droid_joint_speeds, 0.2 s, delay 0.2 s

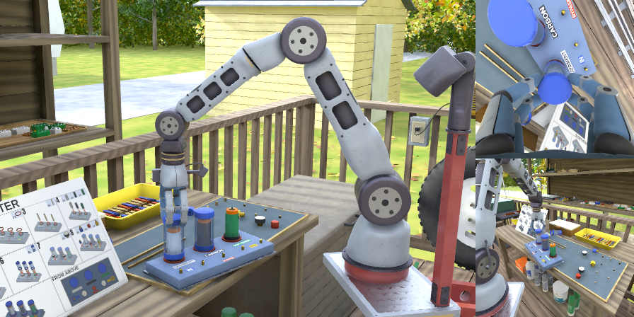R joints 17 24 106 0 50 -113, 812 -152 157, 1 0 -100, -11 99 0, 38, tips 19 -27 147, 18 28 146, -18 27 146, -18 -27 146. Torso joints 319. Base. Camera 914 1265 670, -18 -95 -24, -98 18 1

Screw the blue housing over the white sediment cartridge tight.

[0.02, 0.01, -0.01, 0.04, 0.02, 2.01, 0.81, 0.000, 0.000, 0.000, 0.000, 0.000, 0.000, 0.000, 0.000, 0.000, 0.000, 0.000, 0.000, 0.000, 0.000, 0.000, 0.00]
